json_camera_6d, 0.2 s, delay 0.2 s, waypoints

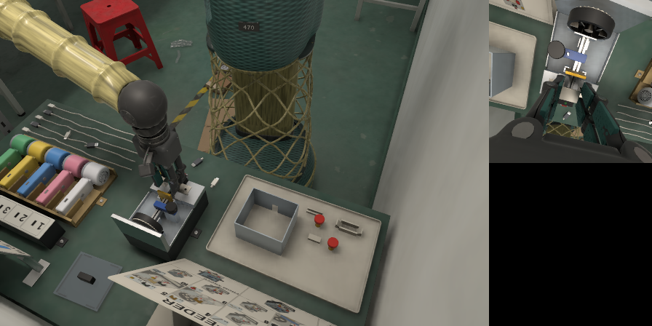R -175 34 832, 4 61 79, -91 -31 28, 32. Base. Camera 815, -4 -61 -79
{"arm": {"position": [-0.175, 0.034, 0.832], "rotation": [-0.413, 0.732, -0.542, -0.910, -0.307, 0.280], "gripper": 0.032}, "base": [0.000, 0.000, 0.000]}

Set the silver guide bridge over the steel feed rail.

{"arm": {"position": [-0.174, 0.039, 0.839], "rotation": [-0.420, 0.730, -0.540, -0.907, -0.311, 0.285], "gripper": 0.023}, "base": [0.000, 0.000, 0.001]}
